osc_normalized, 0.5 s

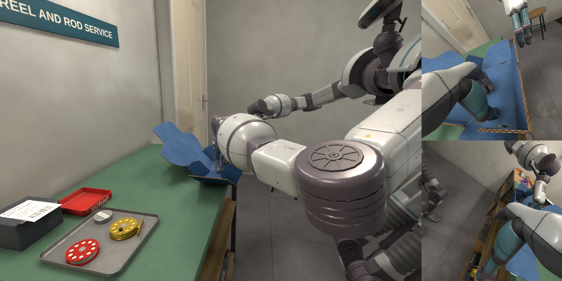R 529 -235 845, 1 0 -100, 3 100 0, 119, tips 21 -21 148, 30 137 149, 6 138 150. L 662 33 842, 0 0 -100, -40 92 0, 50, tips 21 -21 153, 30 -91 154, 6 -91 154. Base. Camera 518 856 1211, 23 -94 -27, -97 -23 -1

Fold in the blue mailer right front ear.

[0.311, -0.090, 0.045, 0.000, 0.000, 0.000, -1.00, 0.000, 0.000, 0.000, 0.000, 0.000, 0.000, 0.000, 0.001, 0.006, 0.000, 0.000, 0.000, 0.000, 0.000, 0.000, 0.41, 0.000, 0.000, 0.000, 0.000, 0.000, 0.000, 0.000, 0.000, 0.000, 0.000, 0.000, 0.000]
